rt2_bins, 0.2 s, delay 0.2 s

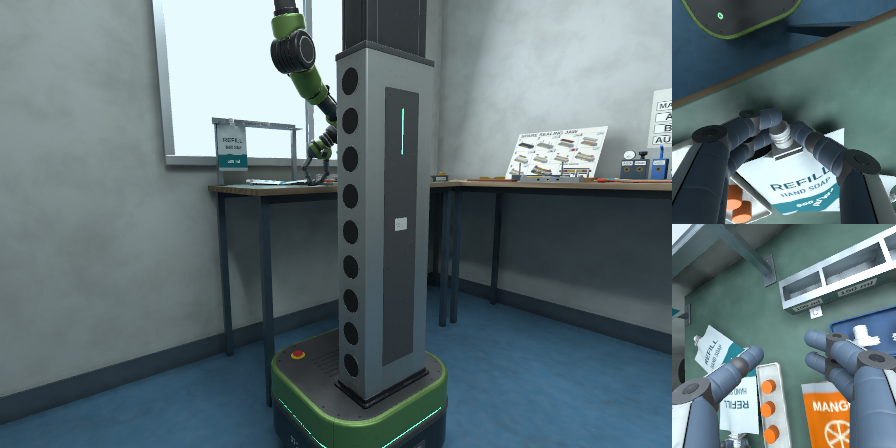R 475 -275 977, 57 30 -76, -8 -90 -42, 38, tips 0 -28 145, 12 27 147, -12 27 147. L 304 -44 840, 22 13 -97, 41 89 21, 10, tips 0 14 144, 12 -11 145, -12 -16 147. Base. Camera -779 665 864, 79 -59 -15, -60 -80 -1

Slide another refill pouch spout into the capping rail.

0 128 128 128 128 128 128 177 128 128 128 128 128 128 128 128 128 126 137 133 128 128 119 255 128 120 124 128 134 125 128 135 124 128 128 128
